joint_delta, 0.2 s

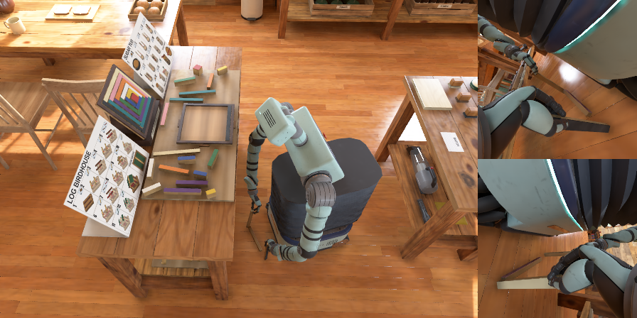R joints 43 29 -85 51 -12 24 -23, 330 -110 187, 41 24 -88, -46 89 3, 0, tips 10 34 103, 18 36 101, 3 52 106. L joints 36 30 -75 52 1 15 -10, 311 145 168, 23 -3 -97, -4 100 -4, 5, tips 13 -30 104, 18 -46 105, 3 -50 105. Torso joints 19. Base. Camera 654 821 2048, -15 -58 -80, -97 25 -1

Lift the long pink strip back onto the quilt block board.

Rt502519492i498495497m501484492 L509486490467497518502495t500497499i499499500m500503499 B500500500
